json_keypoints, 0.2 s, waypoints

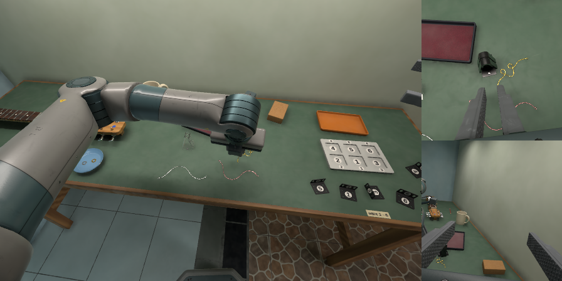R 501 -470 312, 65 75 -7, 76 -65 7, 128. L 509 -94 59, 37 -9 -92, -26 -97 0, 20. Camera 132 -6 556, 65 -2 -76, -3 -100 0
{"right": {"points": [422.3, -560.0, 320.0, 444.9, -421.5, 306.2, 556.8, -517.8, 317.0]}, "left": {"points": [464.2, -83.0, 169.9, 503.7, -113.9, 59.0, 514.1, -74.8, 59.2]}}

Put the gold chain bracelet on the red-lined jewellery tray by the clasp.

{"right": {"points": [422.4, -559.7, 320.4, 445.0, -421.2, 306.5, 556.9, -517.5, 317.5]}, "left": {"points": [461.2, -90.8, 159.4, 500.7, -122.4, 48.7, 511.1, -83.3, 48.7]}}
